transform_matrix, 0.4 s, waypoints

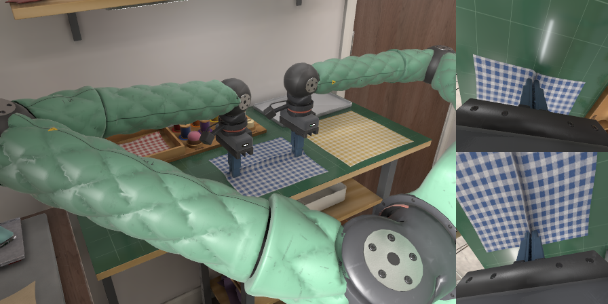R 570 -35 14, -1 0 -100, 100 -1 -1, 2. L 578 162 13, 0 0 -100, 100 -1 0, 2. Base. Camera -142 564 574, 75 -40 -52, -49 -87 -4
right matrix: 0.013 1.000 -0.007 0.570 1.000 -0.013 0.001 -0.035 0.001 -0.007 -1.000 0.014; gripper: 0.002
left matrix: 0.012 1.000 -0.003 0.578 1.000 -0.012 0.002 0.162 0.002 -0.003 -1.000 0.013; gripper: 0.002
base: 0.000 0.000 0.000

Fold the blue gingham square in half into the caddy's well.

right matrix: 0.014 1.000 0.000 0.571 1.000 -0.014 -0.002 -0.035 -0.002 0.000 -1.000 0.020; gripper: 0.005
left matrix: 0.013 1.000 -0.003 0.578 1.000 -0.013 0.003 0.162 0.003 -0.003 -1.000 0.020; gripper: 0.005
